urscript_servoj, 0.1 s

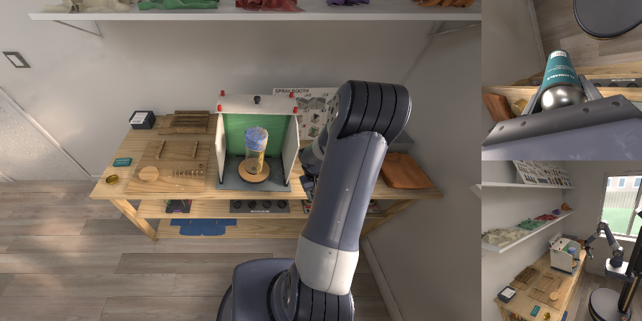R joints 13 42 101 -33 46 7, 419 -170 114, -15 -37 -92, -13 93 -35, 65. Torso joints 583. Base. Head 0 49. Camera 20 153 786, 66 0 -75, 0 -100 0
servoj([0.2199, 0.7407, 1.7603, -0.5817, 0.7988, 0.1179])
rq_move(104)
set_torso([0.583])
set_base([0.000, 0.000, 0.0000])
set_head([0.0014, 0.8495])

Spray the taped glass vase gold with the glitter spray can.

servoj([0.2037, 0.7600, 1.7831, -0.6086, 0.7754, 0.1668])
rq_move(127)
